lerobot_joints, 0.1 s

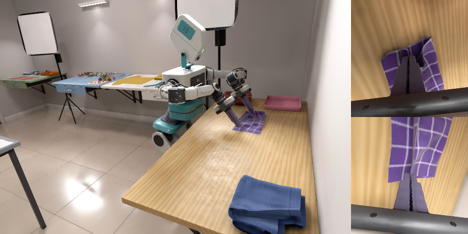R joints 104 46 -103 130 -121 75 -4, 484 -145 813, 59 6 -81, 80 6 59, 2. L joints 84 37 -80 124 -123 96 171, 482 120 812, 54 2 -84, 84 -4 54, 2. Torso joints 188. Base. Camera 862 -1292 1369, -54 75 -38, 83 56 -8
{"right_j1.pos": 104.3, "right_j2.pos": 46.1, "right_j3.pos": -103.4, "right_j4.pos": 130.1, "right_j5.pos": -121.0, "right_j6.pos": 75.4, "right_j7.pos": -4.5, "right_grip.pos": 1, "left_j1.pos": 84.0, "left_j2.pos": 36.7, "left_j3.pos": -80.0, "left_j4.pos": 124.4, "left_j5.pos": -123.1, "left_j6.pos": 96.4, "left_j7.pos": 171.2, "left_grip.pos": 2, "t1.pos": 188.2, "forward.pos": 0.0, "left.pos": 0.0, "turn_left.pos": 0.0}

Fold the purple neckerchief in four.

{"right_j1.pos": 104.1, "right_j2.pos": 46.1, "right_j3.pos": -103.6, "right_j4.pos": 130.3, "right_j5.pos": -121.5, "right_j6.pos": 75.5, "right_j7.pos": -4.2, "right_grip.pos": 1, "left_j1.pos": 84.2, "left_j2.pos": 36.2, "left_j3.pos": -77.5, "left_j4.pos": 120.4, "left_j5.pos": -116.5, "left_j6.pos": 97.0, "left_j7.pos": 169.6, "left_grip.pos": 2, "t1.pos": 188.2, "forward.pos": 0.0, "left.pos": 0.0, "turn_left.pos": 0.0}
